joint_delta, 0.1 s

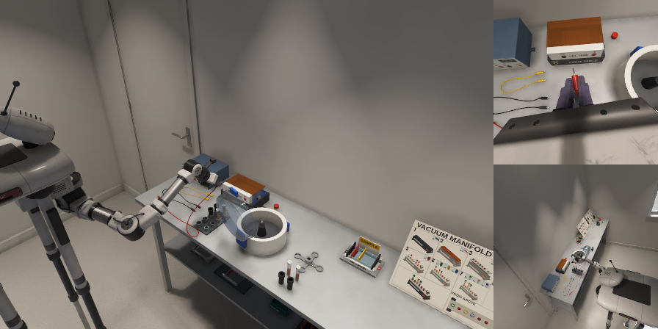R joints 81 83 -64 86 -99 74 -8, 801 -374 225, 66 2 -75, 13 -99 9, 11. Torso joints 673. Base. Camera -134 -1388 1177, 64 56 -52, 65 -76 -1

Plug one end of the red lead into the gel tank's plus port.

R472491466448465477489489 B500500500
